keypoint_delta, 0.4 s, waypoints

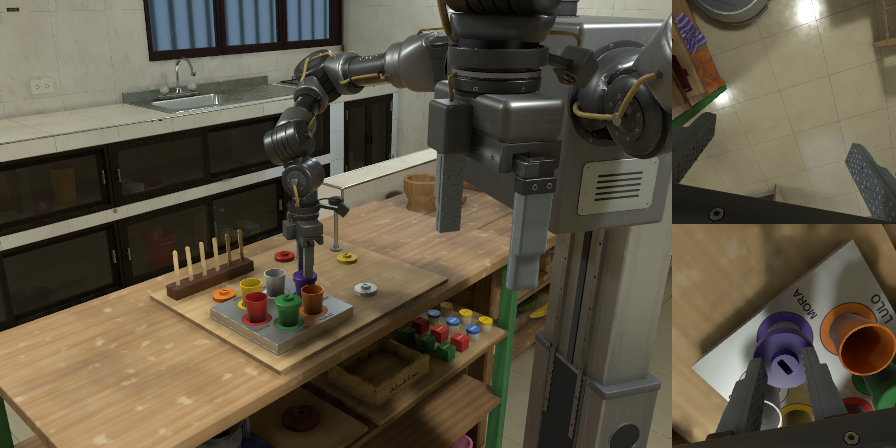R -69 570 1261, 0 100 0, 37 0 -93, 31. L 115 187 462, 0 100 0, 27 0 -96, 110. Base. Camera 677, 0 35 94, 100 0 0

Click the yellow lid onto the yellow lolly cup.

R551501634480499492520500508 L500500500 B500500500
